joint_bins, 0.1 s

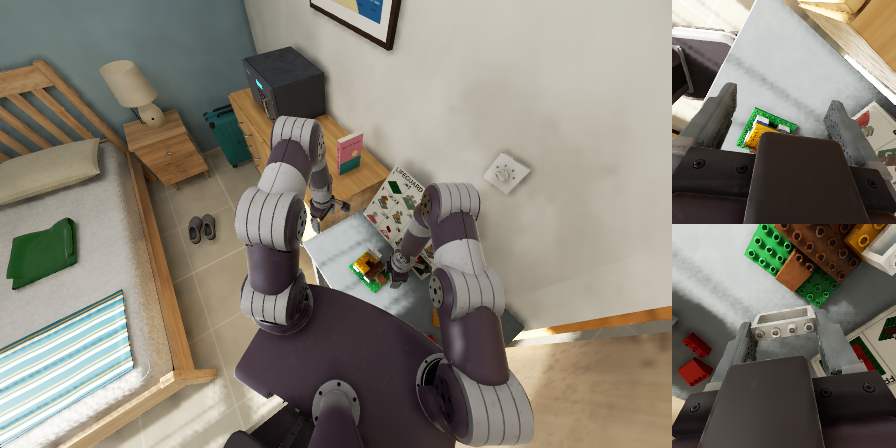R joints -26 72 -7 116 -42 1 -45, 363 -45 102, -2 -2 -100, 92 39 -3, 63. L joints 15 31 39 89 0 20 70, 422 285 205, 1 0 -100, 100 -9 1, 94. Torso joints 830. Base. Camera 5 31 951, 48 23 -85, 43 -90 0

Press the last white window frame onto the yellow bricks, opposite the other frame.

126 118 124 136 229 136 18 143 128 121 130 129 128 133 128 255 120 128 128 128
